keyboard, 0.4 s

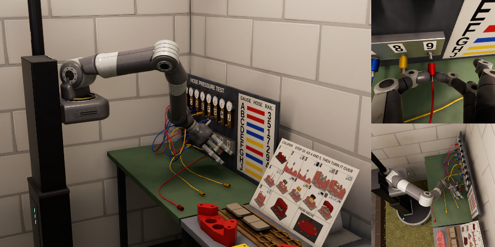R 150 717 2191, 67 72 21, 30 0 -95, 9, tips 0 -19 159, 30 97 175, 0 13 160, -30 97 175. Base. Camera 830, 0 26 97, 100 1 0

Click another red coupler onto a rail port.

> d9 r1 w2 q2 x9 index 0 -1 1 ring 0 -1 1
